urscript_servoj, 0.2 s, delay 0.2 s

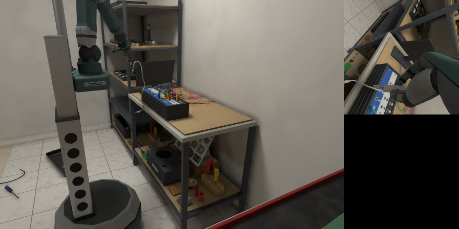R joints -41 -1 143 2 -42, 362 248 1095, 35 -23 -91, 28 95 -13, 1, tips 17 35 124, 18 57 125, 6 45 63. Torso joints 736. Base. Camera -73 -1338 1339, 40 85 -35, 91 -42 0
servoj([-0.7150, -0.0211, 2.4931, 0.0314, -0.7360])
rq_move(252)
set_thumb([0.017, 0.035, 0.124])
set_index([0.018, 0.057, 0.125])
set_middle([0.006, 0.045, 0.063])
set_torso([0.736])
set_base([0.000, 0.000, 0.0000])

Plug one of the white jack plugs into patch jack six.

servoj([-0.5241, 0.1965, 2.4678, -0.3544, -0.7388])
rq_move(255)
set_thumb([0.020, 0.057, 0.115])
set_index([0.020, 0.035, 0.114])
set_base([0.000, 0.000, -0.0005])
